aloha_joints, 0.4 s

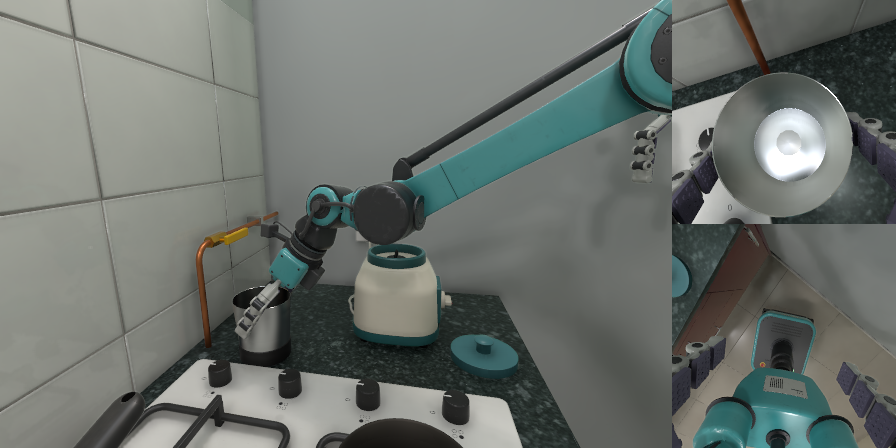R joints -33 6 91 0 90 33, 424 80 300, 0 0 -100, 0 -100 0, 116. L joints 46 50 119 -10 56 17, 563 777 70, 29 50 -82, 87 -50 0, 116. Torso joints 175. Camera -31 744 361, 96 -18 -20, -19 -98 -3
[0.798, 0.867, 2.078, -0.173, 0.977, 0.301, 1.00, -0.579, 0.113, 1.588, 0.000, 1.570, 0.578, 1.00, 0.175]

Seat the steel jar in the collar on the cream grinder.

[0.798, 0.870, 2.076, -0.173, 0.980, 0.301, 0.67, -0.580, 0.114, 1.589, 0.000, 1.570, 0.579, 1.00, 0.175]
